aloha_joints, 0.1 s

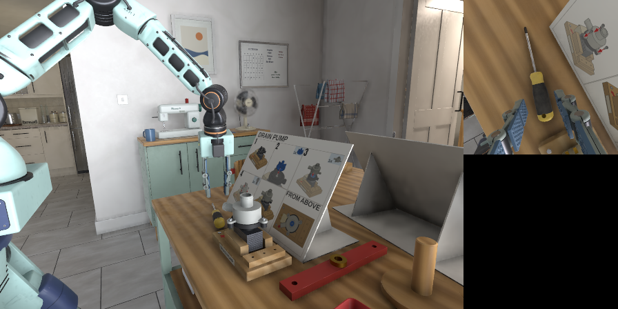R joints -20 42 -26 102 43 44 69, 543 61 114, 5 20 -98, 98 -20 1, 44. Torso joints 369. Base. Camera 287 -657 374, 39 90 -20, 91 -40 -4
[-0.354, 0.740, -0.454, 1.781, 0.758, 0.774, 1.207, 0.32, 0.369, 0.000, 0.000, 0.000]

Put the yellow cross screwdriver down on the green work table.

[-0.389, 0.648, -0.511, 1.765, 0.676, 0.877, 1.280, 0.32, 0.369, 0.000, 0.000, 0.000]
